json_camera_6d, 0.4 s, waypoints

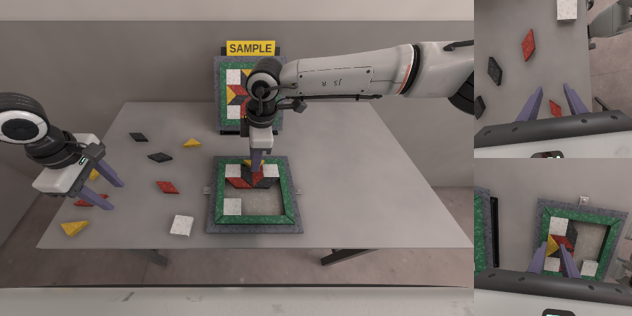R 52 13 539, 0 61 79, 0 79 -61, 32. L -329 97 478, 0 61 80, -3 80 -61, 54. Base. Head 0 53. Camera 493, 0 -61 -79
{"right": {"position": [0.052, 0.013, 0.539], "rotation": [1.000, -0.001, 0.000, 0.001, 0.794, -0.608], "gripper": 0.032}, "left": {"position": [-0.329, 0.097, 0.478], "rotation": [1.000, 0.018, -0.019, -0.026, 0.795, -0.606], "gripper": 0.054}, "base": [0.000, 0.000, 0.000], "head": [-0.001, 0.918]}

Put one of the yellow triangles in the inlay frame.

{"right": {"position": [0.053, 0.013, 0.539], "rotation": [1.000, -0.001, -0.001, 0.000, 0.794, -0.608], "gripper": 0.000}, "left": {"position": [-0.419, 0.096, 0.485], "rotation": [0.999, 0.028, -0.024, -0.037, 0.795, -0.606], "gripper": 0.054}, "base": [0.000, 0.000, 0.000], "head": [-0.002, 0.916]}
